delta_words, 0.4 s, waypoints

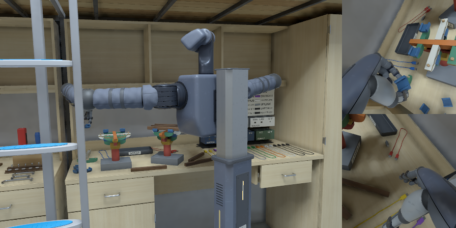R 236 322 1767, -6 96 -26, -77 12 63, 96, tips 15 -12 123, 21 106 124, 4 106 125, -13 107 122, -28 104 102. L -478 224 1543, 0 100 0, -45 0 -89, 15, tips 15 -24 124, 15 -65 126, 6 -43 69, -10 -41 62, -22 -40 55. Base. Camera 478, 0 11 99, 100 2 0

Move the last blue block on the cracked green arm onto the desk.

R right 0t500500500 L left 7 down 149 cw 1 close 15t500495499i501505499m500500500r500500500l500500500
